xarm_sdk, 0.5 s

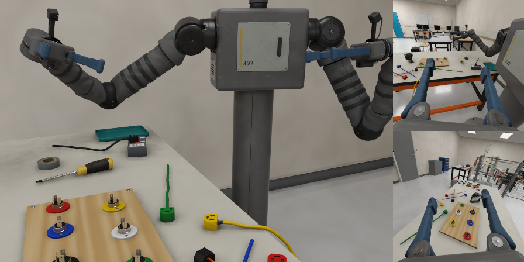R 433 -549 330, 82 57 -10, 57 -76 31, 119. L 328 103 323, 8 -99 -7, -99 -7 -11, 124. Camera 1303 -350 389, -96 10 -27, 10 99 -1
right.set_servo_cartesian([432.7, -548.7, 330.5, 107.1, -71.0, 108.6])
right.set_gripper_position(815)
left.set_servo_cartesian([327.7, 103.1, 323.1, -121.2, -82.5, -144.5])
left.set_gripper_position(850)

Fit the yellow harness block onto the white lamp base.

right.set_servo_cartesian([520.8, -507.4, 268.7, 164.8, -65.6, 35.4])
right.set_gripper_position(356)
left.set_servo_cartesian([327.7, 103.2, 323.1, -121.2, -82.5, -144.5])
